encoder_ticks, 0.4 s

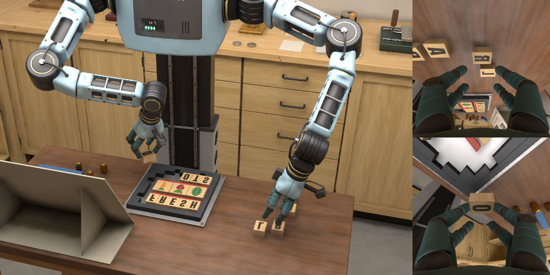R joints 56 20 -103 112 -113 93 -34, 209 -58 92, -26 -24 -94, 68 -74 1, 36, tips 19 -25 131, 19 27 131, -19 21 130, -19 -22 130. L joints 68 70 -106 87 -72 51 -2, 407 354 71, -4 -34 -94, 99 -12 0, 47, tips 19 31 131, 19 -32 131, -19 -31 131, -19 31 131. Torso joints 910. Base. Camera 1584 391 991, -84 -16 -51, -19 98 0
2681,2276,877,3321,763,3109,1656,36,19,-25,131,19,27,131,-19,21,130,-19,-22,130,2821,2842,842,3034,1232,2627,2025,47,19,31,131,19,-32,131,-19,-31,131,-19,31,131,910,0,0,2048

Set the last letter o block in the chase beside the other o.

2724,2016,806,3098,748,3126,1296,20,19,-18,130,19,16,129,-19,15,129,-19,-16,129,2821,2842,841,3036,1231,2627,2027,46,19,32,131,19,-31,131,-19,-31,131,-19,31,131,910,0,0,2048
